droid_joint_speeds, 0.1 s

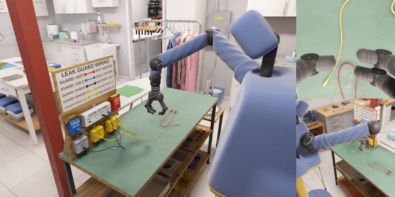R joints 117 43 -123 115 -70 14 155, 688 -265 160, -4 0 -100, 100 5 -4, 28, tips 0 -26 159, 15 25 160, -15 24 160. Torso joints 691. Base. Camera -22 801 843, 54 -74 -40, -81 -58 -2

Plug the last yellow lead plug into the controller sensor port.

[0.01, 0.39, -0.11, 0.15, 0.00, -0.24, 0.48, 0.81, 0.000, 0.000, 0.000, 0.000, 0.000, 0.000, 0.000, 0.000, 0.000, -0.003, 0.000, 0.000, 0.00]
